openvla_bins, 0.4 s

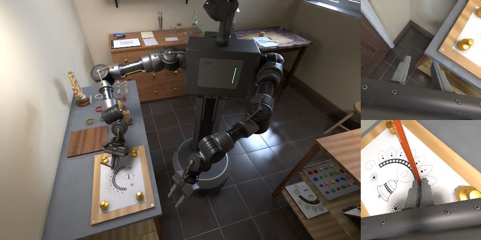R -343 247 942, -17 98 9, -97 -19 18, 5. L -25 339 771, -48 83 29, -62 -56 56, 42. Base. Camera 883, 1 -71 -70

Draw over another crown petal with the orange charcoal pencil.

123 130 132 128 128 128 0 128 128 128 128 128 128 98 128 128 128
